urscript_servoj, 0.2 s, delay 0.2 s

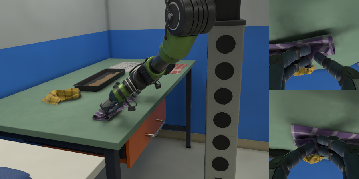R joints -77 -23 87 -52 -98 -1, 291 -100 833, 70 8 -71, -21 97 -10, 5, tips 0 -9 144, 12 14 146, -12 14 146. L joints -54 -32 91 -69 -69 -14, 326 145 833, 67 -22 -71, 43 90 12, 5, tips 0 8 144, 12 -14 146, -12 -15 146. Torso joints 787. Base. Camera -69 1060 1204, 27 -92 -28, -96 -27 -5
servoj([-1.3515, -0.4054, 1.5129, -0.9121, -1.7191, -0.0133]) # right
rq_move(244) # right
set_thumb([0.000, -0.009, 0.144]) # right
set_index([0.012, 0.014, 0.146]) # right
set_middle([-0.012, 0.014, 0.146]) # right
servoj([-0.9357, -0.5514, 1.5879, -1.2087, -1.2041, -0.2387]) # left
rq_move(244) # left
set_thumb([0.000, 0.008, 0.144]) # left
set_index([0.012, -0.014, 0.146]) # left
set_middle([-0.012, -0.015, 0.146]) # left
set_torso([0.787])
set_base([0.000, 0.000, 0.0000])

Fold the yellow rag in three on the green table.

servoj([-1.3900, -0.4448, 1.6006, -0.8308, -1.7538, -0.0627]) # right
rq_move(210) # right
set_thumb([0.000, -0.021, 0.145]) # right
set_index([0.012, 0.019, 0.147]) # right
set_middle([-0.012, 0.019, 0.146]) # right
servoj([-0.9584, -0.6012, 1.6736, -1.1156, -1.2259, -0.3368]) # left
rq_move(209) # left
set_thumb([0.000, 0.021, 0.145]) # left
set_index([0.012, -0.019, 0.147]) # left
set_middle([-0.012, -0.019, 0.147]) # left
set_base([0.000, 0.000, 0.0002])
